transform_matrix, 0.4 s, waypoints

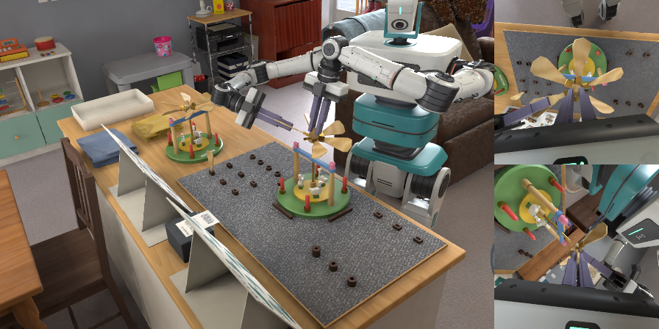R 418 -195 274, -22 93 -29, -60 11 79, 3. L 398 -105 279, 13 -16 -98, 4 99 -15, 15. Base. Camera 1406 550 889, -62 -59 -52, -66 75 -7
right matrix: -0.770 -0.601 -0.215 0.418 -0.347 0.111 0.931 -0.195 -0.536 0.792 -0.294 0.274; gripper: 0.003
left matrix: -0.990 0.044 0.132 0.398 0.022 0.987 -0.158 -0.105 -0.137 -0.153 -0.979 0.279; gripper: 0.015
base: 0.000 0.000 0.000

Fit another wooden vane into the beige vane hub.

right matrix: -0.770 -0.601 -0.214 0.417 -0.346 0.113 0.931 -0.190 -0.536 0.791 -0.295 0.273; gripper: 0.000
left gripper: 0.000
